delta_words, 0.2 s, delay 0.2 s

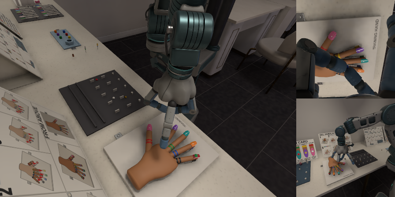R 93 393 329, -1 100 -1, 98 1 -18, 2, tips 0 -11 127, 104 0 152, 0 10 128, -104 0 152. Base. Camera 510, 6 70 71, 100 -9 0

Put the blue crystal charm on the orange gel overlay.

R right 82 down 30 near 44 tipnear 1 cw 1 close 2t500502498i498500501m500497497r502500501 B500500500
